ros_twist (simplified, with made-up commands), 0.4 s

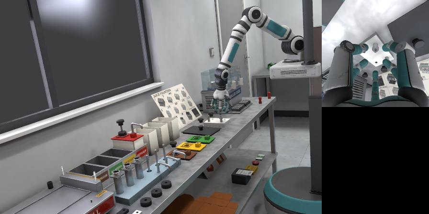R 458 344 114, 17 -11 -98, 99 2 16, 65, tips 0 -41 147, 38 -12 147, 17 23 146, -31 43 147, -27 -9 147. Base. Camera -358 2139 616, 57 -79 -21, -82 -56 -14

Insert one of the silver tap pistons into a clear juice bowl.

twist: {linear: {x: 0.001, y: 0.002, z: -0.109}, angular: {x: 0.00, y: 0.00, z: 0.00}}
gripper: {position: 0.066}
thumb: {thumb_x: 0.000, thumb_y: 0.000, thumb_z: 0.000}
index: {index_x: 0.000, index_y: 0.000, index_z: 0.000}
middle: {middle_x: 0.000, middle_y: 0.000, middle_z: 0.000}
ring: {ring_x: 0.000, ring_y: 0.000, ring_z: 0.000}
little: {little_x: 0.000, little_y: 0.000, little_z: 0.000}
cmd_vel: {linear: {x: 0.000, y: 0.000}, angular: {z: 0.000}}
